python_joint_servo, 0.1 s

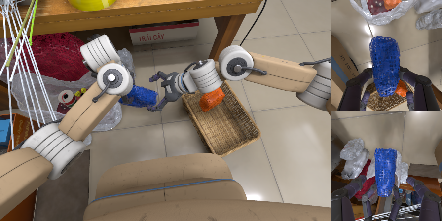R joints 73 24 -75 97 -41 -26 -43, 471 7 316, 25 63 -73, -97 17 -18, 89, tips 0 -53 146, 0 52 147. L joints 56 -8 -46 78 68 -111 145, 491 78 307, 7 -12 -99, 97 -24 10, 29, tips 0 24 146, 0 -22 147. Torso joints 16. Camera 199 -8 845, 35 -5 -93, -14 -99 0
right.servo_j([1.282, 0.425, -1.314, 1.691, -0.719, -0.453, -0.751])
right.gripper.move(0.089)
right.move_thumb(0.000, -0.053, 0.146)
right.move_index(0.000, 0.052, 0.147)
left.servo_j([0.983, -0.133, -0.800, 1.364, 1.195, -1.929, 2.530])
left.gripper.move(0.029)
left.move_thumb(0.000, 0.024, 0.146)
left.move_index(0.000, -0.022, 0.147)
torso.move(0.016)

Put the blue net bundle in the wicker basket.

right.servo_j([1.284, 0.337, -1.335, 1.527, -0.685, -0.384, -0.830])
right.gripper.move(0.090)
right.move_thumb(0.000, -0.054, 0.146)
right.move_index(0.000, 0.053, 0.147)
left.gripper.move(0.014)
left.move_thumb(0.000, 0.022, 0.146)
left.move_index(0.000, -0.019, 0.146)
